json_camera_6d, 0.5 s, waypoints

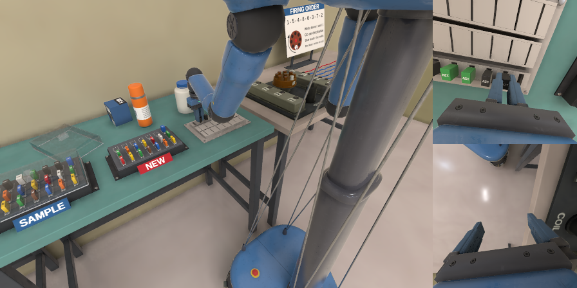R 670 -208 1162, 6 80 60, -74 -36 56, 94. L -87 -133 1154, 6 80 60, -82 38 -42, 15. Base. Camera 614, -6 -80 -60
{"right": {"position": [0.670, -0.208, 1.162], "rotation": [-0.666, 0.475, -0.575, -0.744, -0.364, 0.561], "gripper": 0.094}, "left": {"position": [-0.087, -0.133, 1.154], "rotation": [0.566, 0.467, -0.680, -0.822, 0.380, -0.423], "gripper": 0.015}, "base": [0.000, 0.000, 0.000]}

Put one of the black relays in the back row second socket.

{"right": {"position": [0.670, -0.208, 1.162], "rotation": [-0.666, 0.475, -0.575, -0.744, -0.364, 0.560], "gripper": 0.094}, "left": {"position": [-0.099, -0.166, 1.121], "rotation": [0.566, 0.468, -0.679, -0.822, 0.380, -0.423], "gripper": 0.000}, "base": [0.000, 0.000, 0.000]}
